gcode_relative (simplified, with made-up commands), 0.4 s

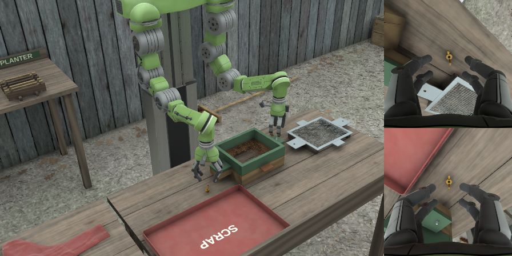R 535 -216 73, 1 0 -100, -71 -70 -1, 45, tips 18 -31 146, 18 30 147, -18 31 147, -18 -30 147. L 420 275 58, 0 0 -100, -56 83 0, 63, tips 18 40 146, 18 -39 147, -18 -40 147, -18 39 147. Base. Camera 1678 -981 1150, -73 45 -52, 55 83 -5

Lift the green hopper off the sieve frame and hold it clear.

T1 G91 G1 X-29.5 Y55.2 Z45.6 A-0.1 B0.3 C-10.1 S45.6
T2 G91 G1 X23.0 Y1.6 Z34.3 A-0.1 B0.0 C-37.1 S75.5
T2 M100 (thumb) 0.0 1.3 -0.1
T2 M100 (index) 0.0 -1.0 0.0
